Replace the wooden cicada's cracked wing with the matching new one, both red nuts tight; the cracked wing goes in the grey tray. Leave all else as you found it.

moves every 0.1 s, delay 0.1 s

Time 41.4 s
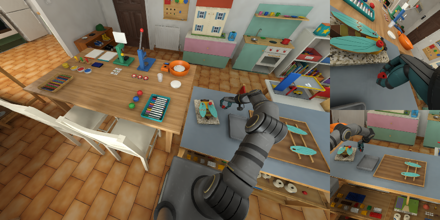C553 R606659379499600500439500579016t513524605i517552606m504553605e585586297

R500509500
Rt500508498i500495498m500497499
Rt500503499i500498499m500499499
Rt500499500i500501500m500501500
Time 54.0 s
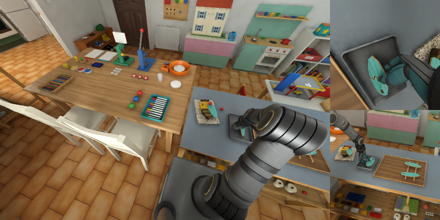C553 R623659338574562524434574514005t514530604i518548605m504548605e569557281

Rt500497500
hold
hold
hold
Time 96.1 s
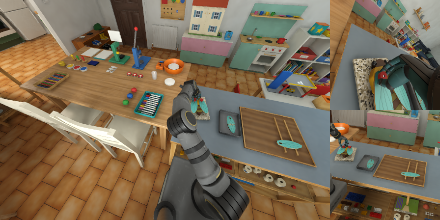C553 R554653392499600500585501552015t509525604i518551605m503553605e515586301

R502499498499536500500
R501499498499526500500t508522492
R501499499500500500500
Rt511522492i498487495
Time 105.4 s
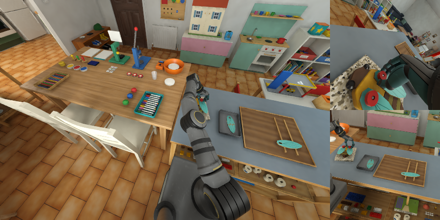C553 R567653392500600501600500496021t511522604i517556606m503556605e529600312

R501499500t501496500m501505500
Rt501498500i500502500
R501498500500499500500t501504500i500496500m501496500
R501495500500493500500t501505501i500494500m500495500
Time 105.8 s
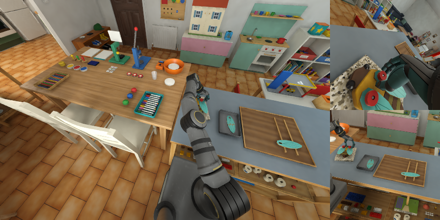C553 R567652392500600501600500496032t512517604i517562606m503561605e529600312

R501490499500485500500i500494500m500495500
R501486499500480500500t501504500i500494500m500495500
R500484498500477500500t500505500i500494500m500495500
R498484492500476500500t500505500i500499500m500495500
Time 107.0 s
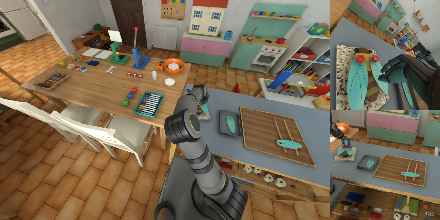C553 R562645374500600501578500563001t513535605i517555606m503542606e513572290

R489502460499475500500t502522489i499482494m501492495
R489502460499475500500t502520489i499486494m501492495
R489502461499476500500t501511495i500491497m500496498
R489504463499476501500t500502499i501497499m499499500
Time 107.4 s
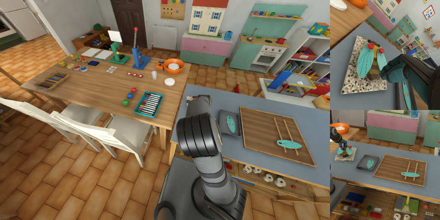C553 R558646361500600500557500582000t514542602i517548604m505540604e519558278

R491508466499476501500t499497500i501501500m499501501
R493516475499478501500t499497500i500501500
R496523483500482500500
R498528491500485500500
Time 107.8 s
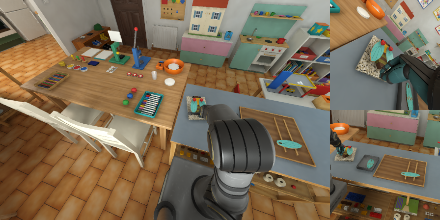C553 R555649351500600499534501594000t513539603i518549605m504540604e532549270

R499531496500487500500i500499500
R500532500500487501500
R500527505500490501500
R501519509500493501500
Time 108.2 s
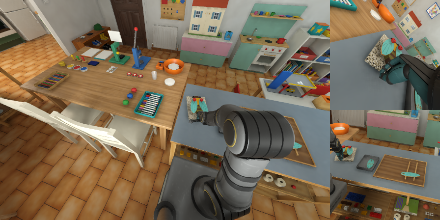C553 R555659349501600499519501598000t513539602i518549605m504540604e543549276

R501510513
R501505515i499499500
R500502521
R497501528t499501500m500501500
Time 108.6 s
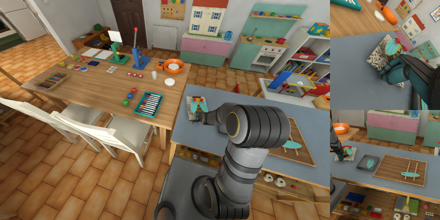C553 R555663353500600499515501599000t513537603i517544603m504538604e548552282

R496501536501500501500
R494502539t500505499
R494502538i501509503
R493502538t500505498m499505503
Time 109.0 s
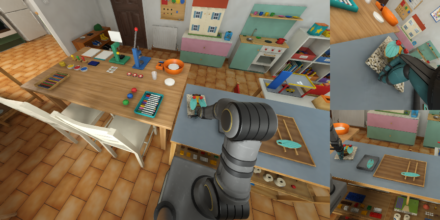C553 R554663362500600499515501599000t512533605i517539601m504536602e547555287

R493502538t500504498
R494502538i501510504
R494502537t499504499
R494502537t499504499
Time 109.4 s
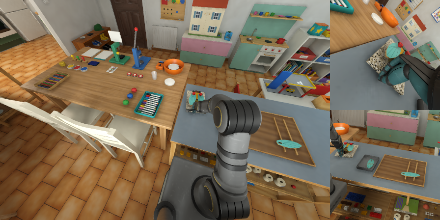C553 R551663373500600499515501599000t512533604i517539601m504535602e545559292

R494502532
R496502526
R498502518i501511503
R499502511t499503498
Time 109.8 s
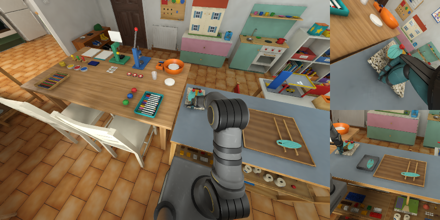C553 R550663382499600499515501599000t512533604i517540602m504535602e543564297

hold
Rt499503499
hold
Rt499503499
R499499499
R498495490t499502499i502511504m499507503
R497482485m499506503
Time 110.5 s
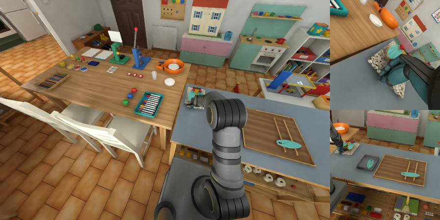C553 R549663382500600499515501599000t512533603i517540601m504536602e543565298

R498463486i501508503
R499445490t499498500i500504501m499503501
R500436493t499489502i500508501m499511502
R500434495t499479502i500514501m500520501
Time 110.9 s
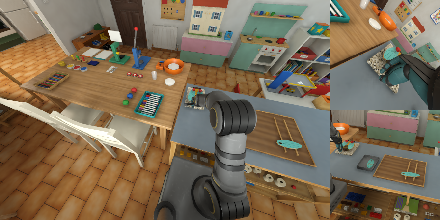C553 R549653378500600500515500599000t512534603i519551605m503542605e542558290

R500434496t500478501i500514500m500522500
R500440497t501485500m501515500
R500449497t501494500i499504500
R501465498m501502500
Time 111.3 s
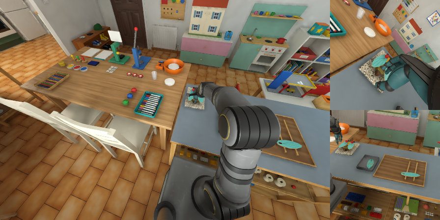C553 R548632376500600500515500599039t511513605i519565605m502564606e543551279

R501480499
hold
hold
Rt500501500i500499500
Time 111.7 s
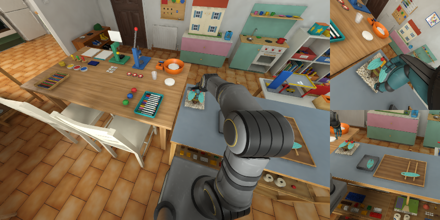C553 R548623376500600500515500599042t512512605i518567606m503566606e543550276

Rt501501500
hold
hold
hold
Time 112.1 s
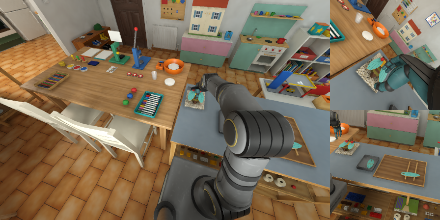C553 R548623376500600500515500599041t512512605i518566606m503566606e543550276

hold
hold
hold
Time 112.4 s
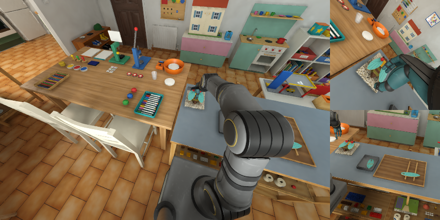C553 R548623376500600500515500599041t513512605i518566606m503566606e543550276

hold
hold
hold
hold
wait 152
done
